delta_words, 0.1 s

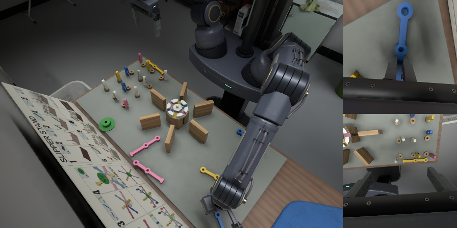R -105 477 743, 0 100 0, -71 0 70, 110. L 141 791 133, 0 100 0, -96 0 -27, 10. Base. Camera 817, -2 83 56, 100 2 0

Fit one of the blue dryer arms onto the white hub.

R tipaway 0 L left 1 up 14 away 1 tipaway 0 close 10 B500500500
